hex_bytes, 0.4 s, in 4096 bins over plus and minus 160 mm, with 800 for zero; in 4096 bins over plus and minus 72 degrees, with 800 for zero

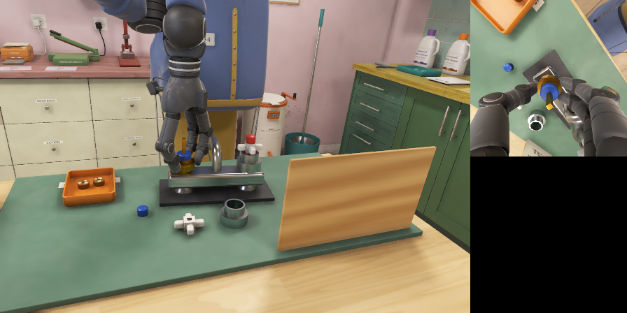R -89 310 661, 0 100 0, 47 0 88, 37, tips 0 -31 176, 15 29 178, -15 28 178. Base. Camera 410, 3 41 91, 100 -6 0

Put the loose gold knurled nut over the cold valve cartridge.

8008008007FF80179CB7C8006FE8448008D88308008C382A800800800
